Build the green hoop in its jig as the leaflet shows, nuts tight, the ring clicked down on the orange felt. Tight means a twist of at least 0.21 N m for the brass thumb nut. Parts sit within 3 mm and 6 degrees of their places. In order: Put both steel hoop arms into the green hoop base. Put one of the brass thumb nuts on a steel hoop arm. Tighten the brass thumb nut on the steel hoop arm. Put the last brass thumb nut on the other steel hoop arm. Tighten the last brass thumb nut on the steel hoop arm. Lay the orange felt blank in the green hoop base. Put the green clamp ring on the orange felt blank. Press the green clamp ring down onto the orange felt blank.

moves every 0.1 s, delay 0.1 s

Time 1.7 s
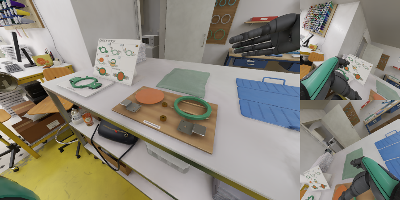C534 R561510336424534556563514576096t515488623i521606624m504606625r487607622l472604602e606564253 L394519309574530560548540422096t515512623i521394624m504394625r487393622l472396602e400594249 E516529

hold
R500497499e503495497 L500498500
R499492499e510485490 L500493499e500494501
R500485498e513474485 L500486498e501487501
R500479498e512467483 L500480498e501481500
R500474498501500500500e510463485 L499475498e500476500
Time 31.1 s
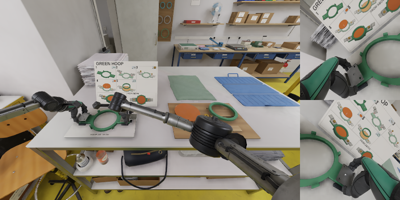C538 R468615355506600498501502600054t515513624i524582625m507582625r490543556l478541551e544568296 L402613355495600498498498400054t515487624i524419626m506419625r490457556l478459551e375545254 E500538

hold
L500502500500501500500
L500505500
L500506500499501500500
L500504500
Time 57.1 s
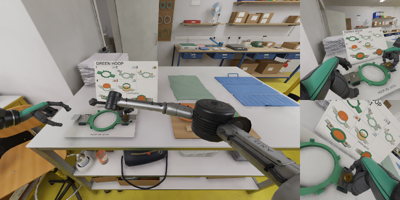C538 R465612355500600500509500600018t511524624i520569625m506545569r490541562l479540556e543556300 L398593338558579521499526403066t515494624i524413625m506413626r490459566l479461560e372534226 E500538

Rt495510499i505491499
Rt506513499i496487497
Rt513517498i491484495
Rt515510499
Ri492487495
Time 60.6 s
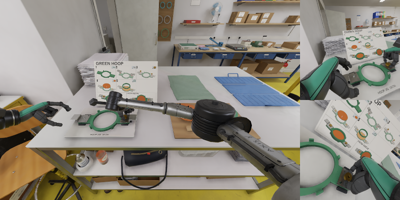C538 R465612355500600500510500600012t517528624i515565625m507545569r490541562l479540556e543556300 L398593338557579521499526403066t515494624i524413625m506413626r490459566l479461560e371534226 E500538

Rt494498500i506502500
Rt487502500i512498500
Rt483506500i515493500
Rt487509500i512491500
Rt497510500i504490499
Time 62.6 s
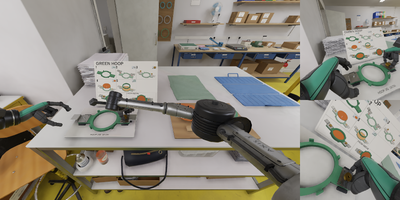C538 R465612355500600500509500600014t516526625i515567625m507545569r490541562l479540556e543556301 L398593338557579521499526403066t515494624i524413625m506413626r490459566l479461560e371534226 E500538

Rt490500500i510500500
Rt484505500i515495500
Rt484509500i514492500
Rt492510500i507491500
Rt504513499i498488498
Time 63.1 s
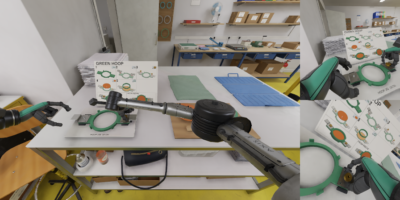C538 R465612355500600500510500600012t501528624i530565625m506545569r490541562l479540556e543556300 L398593338557579521499526403066t515494624i524413625m506413626r490459566l479461560e372534226 E500538

Rt512516498i491484495
Rt514515497i491484494
Rt515509499i492487495
Rt515510498
Rt515511497i492487494
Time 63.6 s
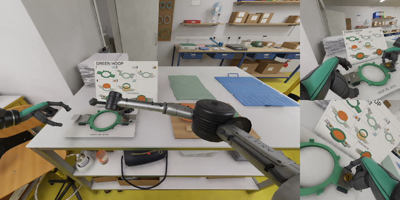C538 R465612355500600500510500600002t502535624i530559625m506545569r490541562l479540556e543556300 L398593338558579521499526403066t515494624i524413625m506413626r490459566l479461560e372534226 E500538

Rt515513496i492486494
Rt515514495i492486493
Rt515516494i493485493
Ri495484493
Rt512519494i497483494
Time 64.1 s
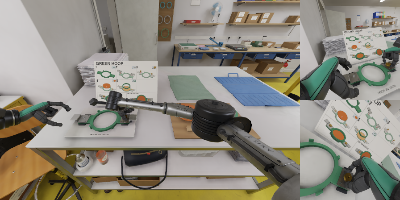C538 R465612355500600500510500600010t510529625i521563625m506545569r490541562l479540556e543556300 L398593338557579521499526403066t515494624i524413625m506413626r490459566l479461560e372534225 E500538

Rt509520493
Rt503498499i498503500
Rt501495499i499505500
Rt498496500i501505500
Rt492498500i507502500
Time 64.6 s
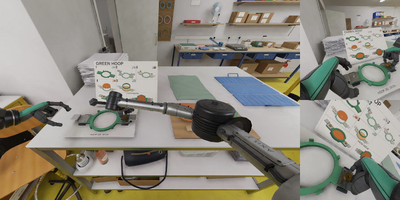C538 R465612355500600500509500600015t517526624i515567625m507545569r490541562l479540556e543556300 L398593338557579521499526403066t515494624i524413625m506413626r490459566l479461560e372534226 E500538

Rt485503500i513497500
R501500500t483508500i515492500
Rt489509500i510491500
Rt500511500i502489499
Rt509515499i494485496
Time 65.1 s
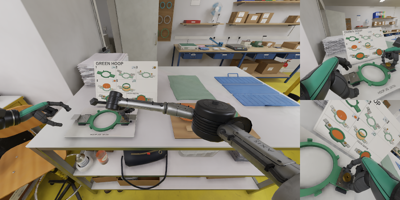C538 R465612355500600500510500599010t499530624i531564625m506545569r490541562l479540556e543556301 L398593338557579521499526403066t515494624i524413625m506413626r490459566l479461560e371534226 E500538

Rt514516497i491483494
Rt515510499i492487495
hold
Rt515510498i492487494
Rt515511496i492486493
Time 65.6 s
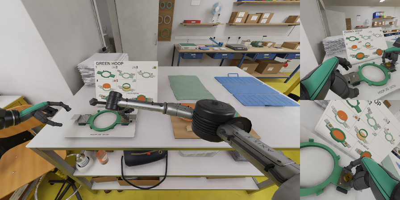C538 R465612355500600500510500600003t503534625i529559625m506545569r490541562l479540556e543556300 L398593338557579521499526403066t515494624i524413625m506413626r490459566l479461560e372534226 E500538

Rt515513495i491486493
Rt515515494
Rt514516494i494484493
Rt513518494i497483494
hold
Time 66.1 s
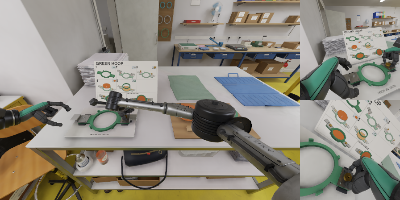C538 R465612355500600500510500600010t510529624i520564625m506545569r490541562l479540556e543556300 L398593338557579521499526403066t515494624i524413625m506413626r490459566l479461560e372534225 E500538

Rt503499500i497502500
Rt502496500i498504500
Rt501495500i499505500
Rt496497500i505503500
Rt488501500i511499500
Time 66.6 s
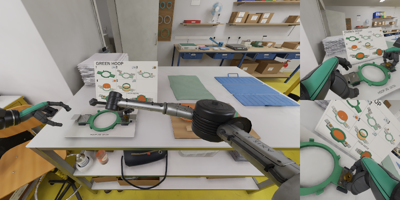C538 R465612355500600500509500600017t516525625i515568625m507545569r490541562l479540556e543556300 L398593338557579521499526403066t515494624i524413625m506413626r490459566l479461560e372534226 E500538

Rt483506500i515494500
Rt485509499i513492499
Rt495510499i506491499
Rt506513499i497486497
Rt513516498i491483495
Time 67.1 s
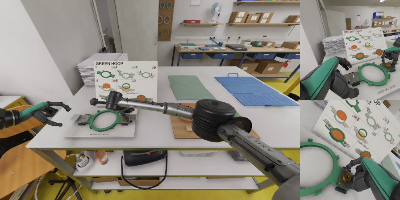C538 R465612355500600500510500600007t498532624i532562625m506545569r490541562l479540556e543556300 L398593338557579521499526403066t515494624i524413625m506413626r490459566l479461560e371534225 E500538

Rt515510499
Ri492487495
Rt515510498
Rt515511497i492487494
Rt515513495i492486493
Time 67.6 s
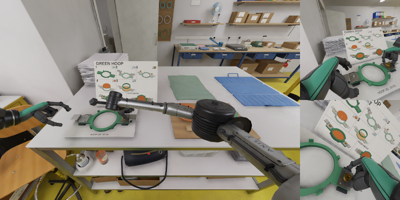C538 R465612355500600500510500600004t504533625i528560625m506545569r490541562l479540556e543556300 L398593338557579521499526403066t515494624i524413625m506413626r490459566l479461560e371534226 E500538

hold
Rt514516494i494484493
Rt513518494i496483494
Ri497483494
Rt505500500i496501500
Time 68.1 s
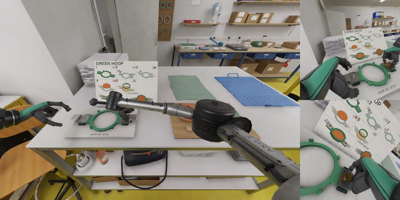C538 R465612355500600500510500600011t512528624i519564625m506545569r490541562l479540556e543556300 L398593338557579521499526403066t515494624i524413625m506413626r490459566l479461560e371534225 E500538

Rt503497500i497503500
Rt502495500i498505500
Rt499497499i502503499
Rt491499499i508501499
Rt484504500i514496500
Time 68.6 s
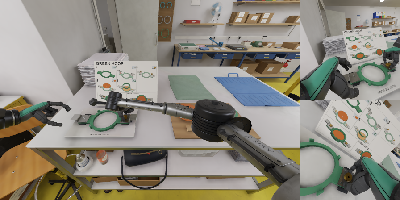C538 R465612355500600500509500600018t516524624i515569625m507545569r490541562l479540556e543556300 L398593338558579521499526403066t515494624i524413625m506413626r490459566l479461560e372534226 E500538

Rt484508500i515493500
Rt491510500i509491500
Rt502512499i501488498
Rt511515498i493484496
Rt513516497i490483494
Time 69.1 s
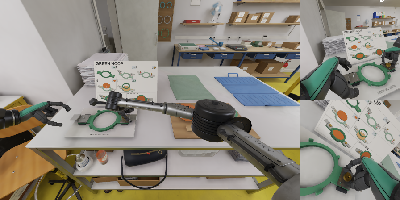C538 R465612355500600500510500600004t499534624i532560625m506545569r490541562l479540556e543556300 L398593338557579521499526403066t515494624i524413625m506413626r490459566l479461560e371534226 E500538

Rt515509499i492487495
Rt515509499i492487495
Rt515510497i492487494
Rt515512496i491487493
Rt515513495i492486493
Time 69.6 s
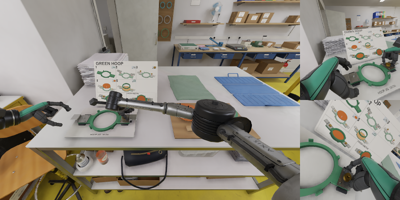C538 R465612355500600500510500600004t504533624i528560625m506545569r490541562l479540556e543556300 L398593338557579521499526403066t515494624i524413625m506413626r490459566l479461560e371534225 E500538

Rt515515495i493485494
Rt514517494i495484494
Rt513518494i496483494
hold
Rt504498500i497502500
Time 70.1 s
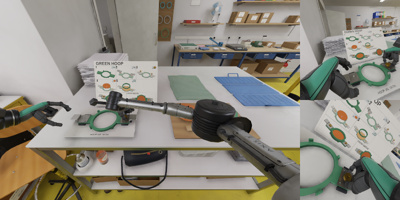C538 R465612355500600500510500600011t513528624i518564625m506545569r490541562l479540556e543556300 L398593338557579521499526403066t515494624i524413625m506413626r490459566l479461560e371534226 E500538

Rt502496500i499505500
Rt499496500i500505500
Rt494498500i506502500
Rt487502500i513498500
Rt484507500i516493500
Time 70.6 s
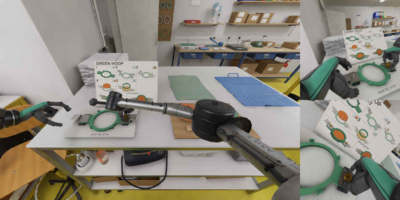C538 R465612355500600500509500600018t515524625i516569625m507545569r490541562l479540556e543556300 L398593338558579521499526403066t515494624i524413625m506413626r490459566l479461560e372534226 E500538

Rt487509499i511492499
Rt497510499i504490499
Rt507514499i495486497
Rt513516498i491483495
Rt514509499i492486495
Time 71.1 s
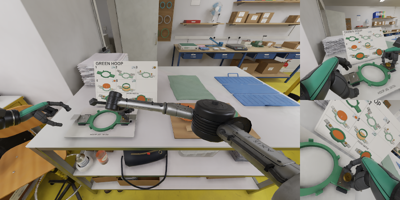C538 R465612355500600500510500600001t501536624i531559625m506545569r490541562l479540556e543556300 L398593338557579521499526403066t515494624i524413625m506413626r490459566l479461560e371534225 E500538

Ri493488495
Rt514508498
Rt514509497i492487494
Rt514511495i492486493
Rt514513495
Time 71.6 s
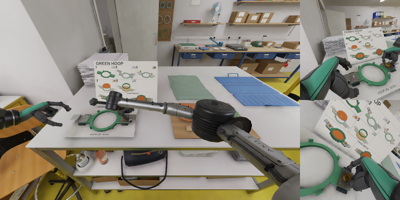C538 R465612355500600500510500600004t505534624i527561625m506545569r490541562l479540556e543556300 L398593338557579521499526403066t515494624i524413625m506413626r490459566l479461560e371534225 E500538

Rt513515494i494484493
Rt513517494
Ri498483494
Rt504499500i497501500
Rt502497500i498504500
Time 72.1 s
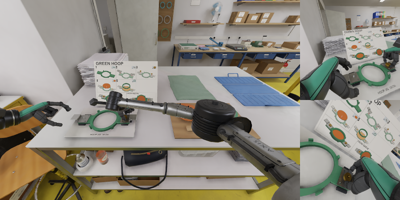C538 R465612355500600500510500600011t514528624i516564625m506545569r490541562l479540556e543556300 L398593338557579521499526403066t515494624i524413625m506413626r490459566l479461560e371534226 E500538

Rt502495500i499505500
R499500500t497497500i503503500
Rt490500500i510500500
Rt484505500i515495500
Rt485508500i515492500
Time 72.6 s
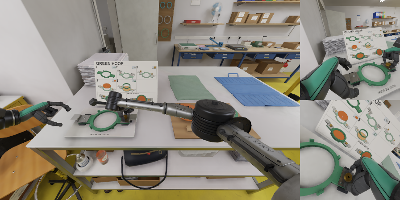C538 R465612355500600500510500600018t512524624i519569625m506545569r490541562l479540556e543556300 L398593338558579521499526403066t515494624i524413625m506413626r490459566l479461560e372534226 E500538

Rt492510499i507491499
Rt504513499i499488498
Rt510517497i492483495
Rt513515497i490483494
Rt515509499i493487495
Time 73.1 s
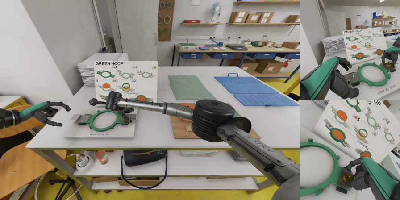C538 R465612355500600500510500600001t501536624i531559625m506545569r490541562l479540556e543556300 L398593338557579521499526403066t515494624i524413625m506413626r490459566l479461560e371534225 E500538

Rt516509499i493487495
Rt516510498i493487494
Rt516511496i492486493
Rt515513495i492485493
Rt515515494
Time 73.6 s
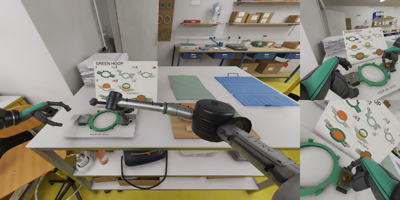C538 R465612355500600500510500600006t504532624i526562625m506545569r490541562l479540556e543556300 L398593338557579521499526403066t515494624i524413625m506413626r490459566l479461560e371534225 E500538

Rt514517494i495483494
Rt513518494i498483494
hold
Rt503498500i498503500
Rt502495500i499506500
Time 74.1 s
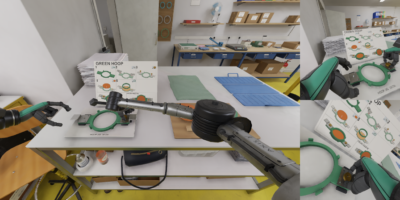C538 R465612355500600500510500600011t515528624i516564625m506545569r490541562l479540556e543556301 L398593338557579521499526403066t515494624i524413625m506413626r490459566l479461560e371534226 E500538

Rt500495500i501505500
Rt493498500i507502500
Rt486503500i513497500
Rt483508500i515493500
Rt489509499i511491499
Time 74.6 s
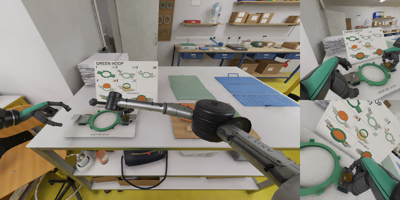C538 R465612355500600500510500600017t509524624i522569625m506545569r490541562l479540556e543556300 L398593338558579521499526403066t515494624i524413625m506413626r490459566l479461560e372534226 E500538

Rt499511499i502489498
Rt509515498i495484496
Rt512518497i491480494
Rt513509499i492486496
Rt514508499i492487495
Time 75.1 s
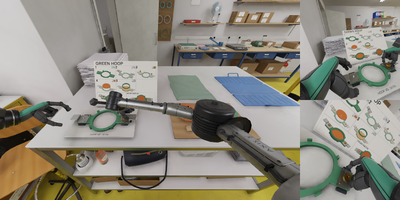C538 R465613355500600500510500599000t501537624i530558625m506545569r490541562l479540556e543556300 L398593338557579521499526403066t515494624i524413625m506413626r490459566l479461560e371534225 E500538

Rt515508498
Rt516510497i493486494
Rt516512496i493486493
Rt516513495i493486493
Ri494485493
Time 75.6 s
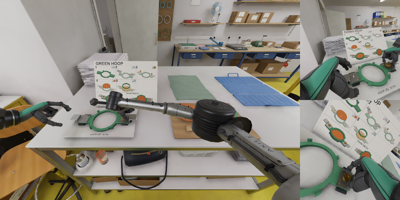C538 R465612355500600500510500600005t504533624i525561625m506545569r490541562l479540556e543556300 L398593338557579521499526403066t515494624i524413625m506413626r490459566l479461560e371534225 E500538

Rt514515495i495484494
Rt513517494
Rt507497500i497503500
Rt505495500i499506500
Rt503494500i500506500
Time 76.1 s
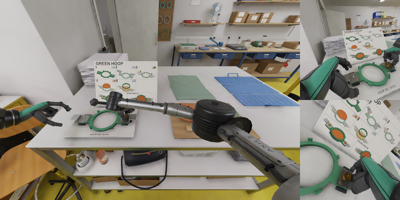C538 R465613355500600500510500600011t513529624i515564625m507545569r490541562l479540556e543556300 L398593338557579521499526403066t515494624i524413625m506413626r490459566l479461560e371534226 E500538

Rt497497500i505503500
Rt488501500i511499500
Rt484506500i515494500
Rt485508500i513492500
Rt495510500i506490499
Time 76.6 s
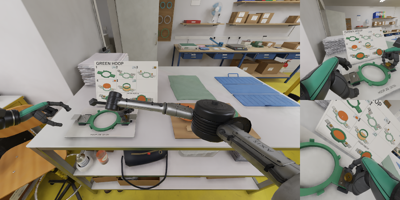C538 R465612355500600500510500600016t505526624i525568625m506545569r490541562l479540556e543556300 L398593338558579521499526403066t515494624i524413625m506413626r490459566l479461560e372534226 E500538

Rt506513499i497486497
Rt512517497i491483495
Rt515510499
R500500499t515509499i493487495
Rt515510498i493487494
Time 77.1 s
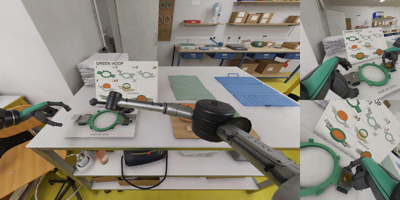C538 R465612355500600500510500600001t501535624i529559625m506545569r490541562l479540556e543556300 L398593338558579521499526403066t515494624i524413625m506413626r490459566l479461560e372534226 E500538

Rt515511497
Rt515513495i492486493
Rt515514495i492485493
Rt515516494
Ri495484494
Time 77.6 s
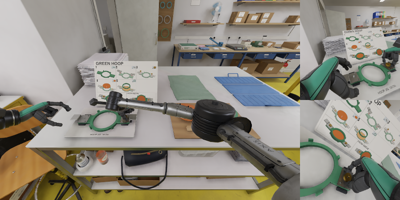C538 R465612355500600500510500600008t507531624i523563625m506545569r490541562l479540556e543556300 L398593338557579521499526403066t515494624i524413625m506413626r490459566l479461560e372534225 E500538

Rt512519494
Rt505500500i497501500
Rt503497499i499504500
Rt501495499i499505500
Rt498497500i502503500
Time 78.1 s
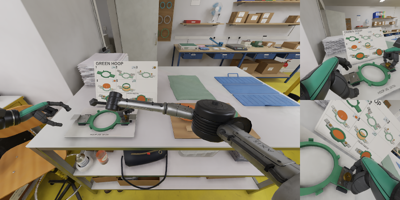C538 R465612355500600500510500600014t516527624i515566625m507545569r490541562l479540556e543556301 L398593338557579521499526403066t515494624i524413625m506413626r490459566l479461560e371534226 E500538

Rt491499500i509500500
Rt485504500i515496500
Rt484508500i515492500
Rt490509500i508492500
Rt501512500i500489498
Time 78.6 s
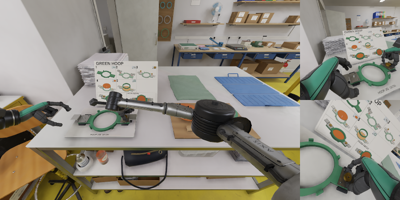C538 R465613355500600500510500599013t502527624i529566625m506545569r490541562l479540556e543556300 L398593338557579521499526403066t515494624i524413625m506413626r490459566l479461560e372534226 E500538

Rt509516498i493483495
Rt512517496i491480493
Rt514509498i493486495
Ri493487495
Rt515508498i492487494
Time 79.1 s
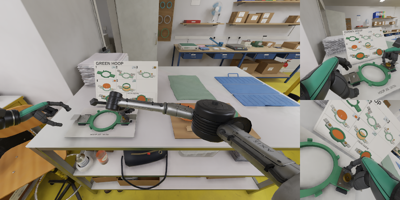C538 R465613355500600500510500599000t501537623i529559625m506545569r490541562l479540556e543556300 L398593338558579521499526403066t515494624i524413625m506413626r490459566l479461560e372534225 E500538

Rt516510497
Rt516512496i493486493
Rt516513495i494485493
Ri494485494
Rt515516494
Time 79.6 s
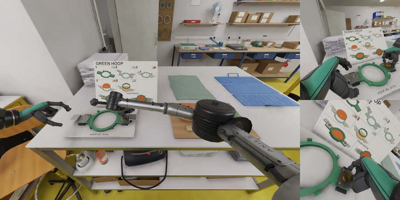C538 R465613355500600500510500600006t506532624i522562625m506545569r490541562l479540556e543557300 L398593338557579521499526403066t515494624i524413625m506413626r490459566l479461560e371534225 E500538

hold
Rt506497500i498503500
Rt505494500i498506500
Rt503494500i500506500
Rt496497500i506503500
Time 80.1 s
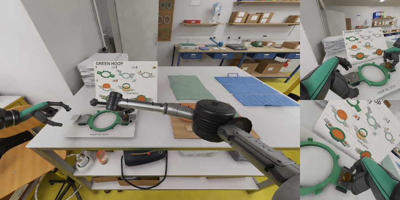C538 R465613355500600500510500600014t514526624i515566625m507545569r490541562l479540556e543557300 L398593338557579521499526403066t515494624i524413625m506413626r490459566l479461560e371534226 E500538

Rt487502500i512498500
Rt483507500i515493500
Rt487509500i511491500
Rt497511500i504490499
Rt508514499i496485497
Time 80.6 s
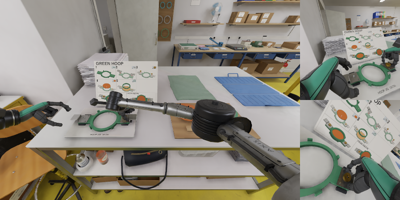C538 R465613355500600500510500599011t499529624i530565625m506545569r490541562l479540556e543556300 L398593338557579521499526403066t515494624i524413625m506413626r490459566l479461560e371534226 E500538

Rt511518497i491481494
Rt513509499i492486495
Rt515508499
Rt515508498
Rt515510497i493487494
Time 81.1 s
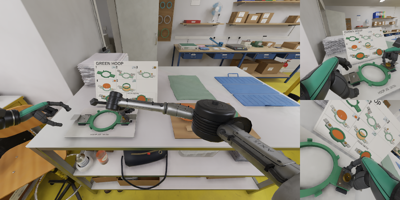C538 R465613355500600500510500599001t502536624i528560625m506545569r490541562l479540556e543556300 L398593338557579521499526403066t515494624i524413625m506413626r490459566l479461560e372534225 E500538

Rt515511496i492486493
Rt515512495
Rt515514494i494485493
Rt515516494i496484494
hold
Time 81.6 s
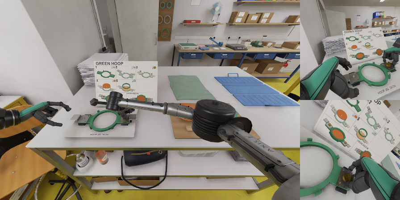C538 R465613355500600500510500600007t507531623i520563625m506545569r490541562l479540556e543557300 L398593338557579521499526403066t515494624i524413625m506413626r490459566l479461560e371534225 E500538

Rt507498500i498502500
Rt505495500i499505500
Rt504494500i499506500
Rt499496500i504503500
Rt490500500i510500500
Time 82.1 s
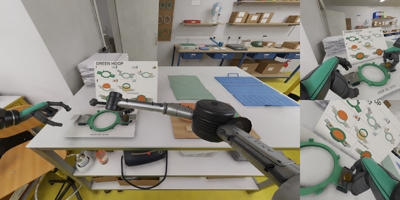C538 R465612355500600500510500600016t516525624i515568625m507545569r490541562l479540556e543556300 L398593338557579521499526403066t515494624i524413625m506413626r490459566l479461560e371534226 E500538

Rt484505500i515495500
Rt484509500i514492500
Rt493510500i507491500
Rt504513500i499488498
Rt510517498i492482495
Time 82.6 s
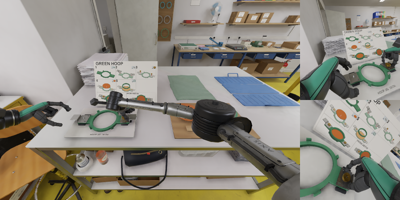C538 R465612355500600500511500599010t500529625i531564626m506545569r490541562l479540556e543556300 L398593338557579521499526403066t515494624i524413625m506413626r490459566l479461560e371534225 E500538

Rt512516497i491481493
Rt514508499i493487495
Rt515508498i493487494
Rt515509497i492487494
Rt515510496
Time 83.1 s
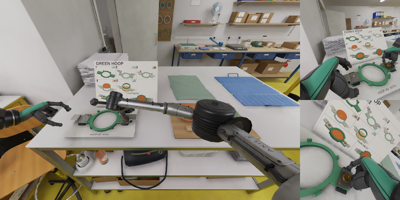C538 R465613355500600500510500599001t503536624i528560625m506545569r490541562l479540556e543556300 L398593338557579521499526403066t515494624i524413625m506413626r490459566l479461560e371534225 E500538

Rt515512495i493486493
Rt515513495
Rt515515495i495485494
hold
Rt513517495
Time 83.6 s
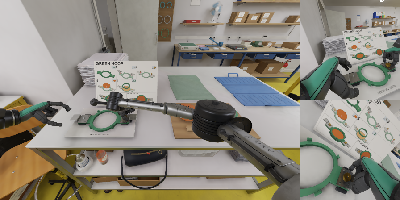C538 R465613355500600500510500600008t508531624i519563625m506545569r490541562l479540556e543557300 L398593338557579521499526403066t515494624i524413625m506413626r490459566l479461560e371534225 E500538

Rt507496500i498504500
Rt506493500i498506500
Rt503494500i501506500
Rt494498500i507502500
Rt486503500i513497500
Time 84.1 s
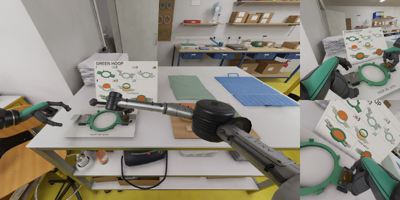C538 R465612355500600500509500600017t516524624i515569625m507545569r490541562l479540556e543556300 L398593338557579521499526403066t515494624i524413625m506413626r490459566l479461560e372534226 E500538

Rt483508500i515493500
Rt489509500i510492500
Rt499511500i502489499
Rt509515498i494484496
Rt513517497i491482494
